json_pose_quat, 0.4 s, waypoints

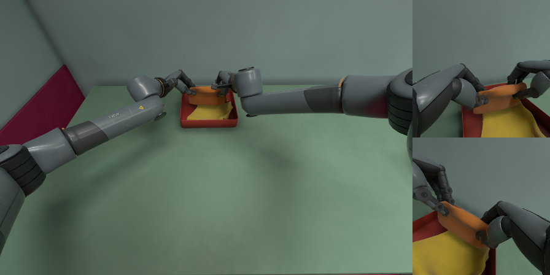R 754 -50 88, 27 24 -93, 95 5 29, 1, tips 17 40 122, 24 57 124, 6 58 124, -13 52 121. L 755 51 104, 23 -67 -70, -96 -3 -28, 0, tips 16 -34 125, 24 -50 125, 6 -50 126, -13 -48 121. Base. Head 0 49. Camera 128 0 537, 66 0 -75, 0 -100 0
{"right": {"position": [0.754, -0.050, 0.088], "rotation": [0.019, 0.662, 0.726, 0.184], "gripper": 0.001, "thumb": [0.017, 0.040, 0.122], "index": [0.024, 0.057, 0.124], "middle": [0.006, 0.058, 0.124], "ring": [-0.013, 0.052, 0.121]}, "left": {"position": [0.755, 0.051, 0.104], "rotation": [0.154, 0.626, -0.678, 0.352], "gripper": 0.000, "thumb": [0.016, -0.034, 0.125], "index": [0.024, -0.050, 0.125], "middle": [0.006, -0.050, 0.126], "ring": [-0.013, -0.048, 0.121]}, "base": [0.000, 0.000, 0.000], "head": [-0.001, 0.849]}

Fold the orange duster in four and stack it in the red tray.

{"right": {"position": [0.737, -0.050, 0.076], "rotation": [0.018, 0.662, 0.726, 0.185], "gripper": 0.000, "thumb": [0.018, 0.051, 0.118], "index": [0.023, 0.049, 0.121], "middle": [0.006, 0.053, 0.122]}, "left": {"position": [0.738, 0.052, 0.091], "rotation": [0.155, 0.626, -0.678, 0.352], "thumb": [0.019, -0.057, 0.117], "index": [0.023, -0.037, 0.120], "middle": [0.006, -0.043, 0.122]}}
